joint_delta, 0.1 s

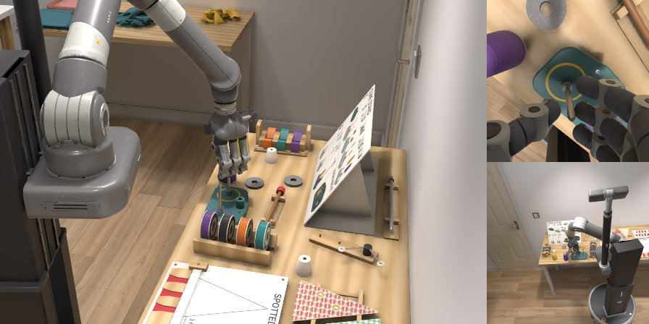R joints -89 48 -45 117 39 45 58, 364 354 111, 3 -5 -100, 52 -85 6, 14, tips 0 -20 176, 30 17 178, 0 17 178, -30 17 178. Torso joints 899. Base. Camera 417 -1145 1010, 0 86 -51, 100 1 1

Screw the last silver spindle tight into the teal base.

R555455576516450425291499t500500500i500500500m500500500r500499500 B500500500
